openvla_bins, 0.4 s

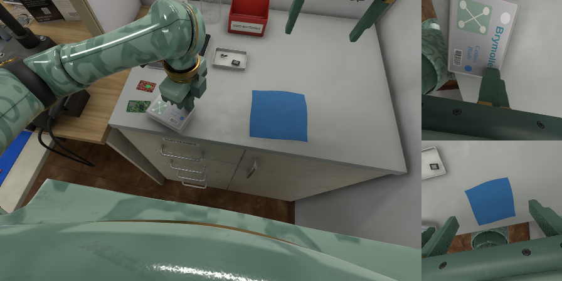R 210 -209 365, 0 39 92, 98 16 -7, 110. L -55 -89 497, 0 39 92, 49 -80 34, 0. Camera 460, 0 -39 -92

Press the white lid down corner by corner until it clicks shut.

128 128 128 128 128 128 255 128 127 125 128 128 128 0
